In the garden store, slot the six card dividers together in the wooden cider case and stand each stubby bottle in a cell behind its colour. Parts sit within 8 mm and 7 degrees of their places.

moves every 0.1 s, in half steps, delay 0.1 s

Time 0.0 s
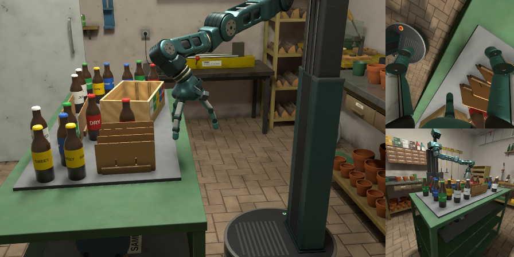C521 R494610537500600500400500493148t500416653i573542653m427542653e521540583

hold
R495496503503504501500t500506500i495497500m505497500
R486490509504512503500t500512500i490494500m510494500
R473480517506520504500t500511500i490494500m510494500
R461472525509530505500t500509500i491495500m509495500
R452466529509536505500t500506500i491495500m509495500
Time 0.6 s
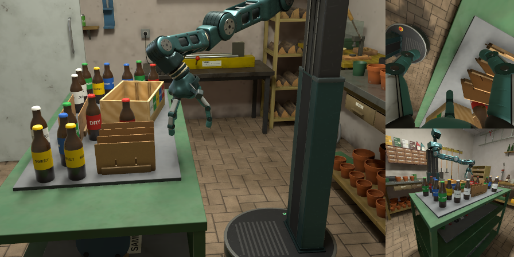C521 R489606540498600505400498507125t500429653i561535653m439535653e519539585

R451464532509536505500t500505500i491495500m509495500
R454464533510536507500t500505500i491495500m509495500
R455466532510536507500t500507500i491495500m509495500
R456466534509536505500t500508500i491495500m509495500
R455466536507538506500t500508500i490494500m510494500
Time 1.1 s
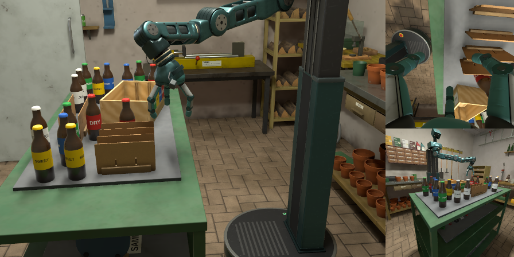C521 R476597549496599514408491539098t500439653i548528653m452528653e513534590

R456468538507538506500t500508500i490494500m510494500
R457470540507536506500t500508500i490494500m510494500
R457470540505536506500t500508500i489494500m511494500
R459474544505536506500t500509500i489494500m511494500
R461476545504538505500t500512500i489494500m511494500
